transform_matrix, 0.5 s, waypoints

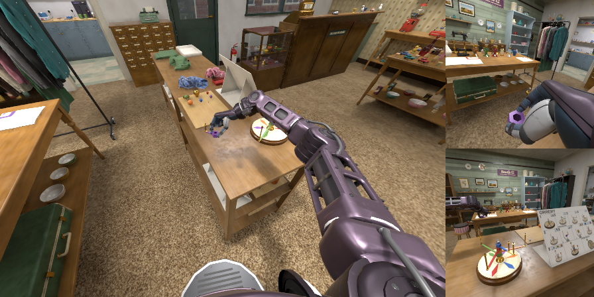R 587 -65 189, -34 47 -82, 62 76 17, 10, tips 15 23 104, 12 54 105, 6 38 52, -9 36 47, -18 35 43. Base. Head -10 47. Camera 129 -15 589, 67 -12 -73, -17 -98 0
matrix: -0.703 0.625 -0.340 0.587 0.452 0.761 0.465 -0.065 0.550 0.173 -0.817 0.189; gripper: 0.010; thumb: 0.015 0.023 0.104; index: 0.012 0.054 0.105; middle: 0.006 0.038 0.052; ring: -0.009 0.036 0.047; little: -0.018 0.035 0.043
base: 0.000 0.000 0.000
head: -0.174 0.820

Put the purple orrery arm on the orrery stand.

matrix: -0.703 0.625 -0.341 0.587 0.451 0.761 0.465 -0.065 0.550 0.173 -0.817 0.189; gripper: 0.000; thumb: 0.016 0.043 0.097; index: 0.016 0.034 0.097; little: -0.018 0.034 0.043
base: 0.018 -0.123 0.088
